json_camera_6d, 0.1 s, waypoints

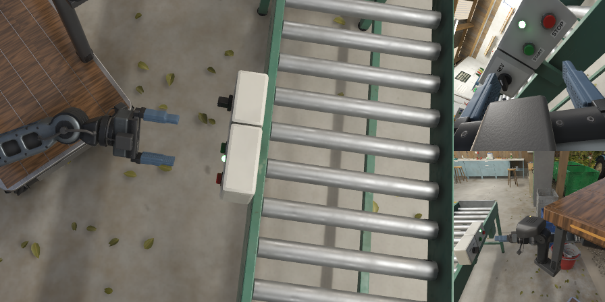R -123 -23 1134, 99 15 3, -14 87 48, 94. Camera 2033, 6 -28 -96
{"arm": {"position": [-0.123, -0.023, 1.134], "rotation": [-0.047, 0.476, -0.878, -0.140, 0.868, 0.477], "gripper": 0.094}}

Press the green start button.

{"done": true}
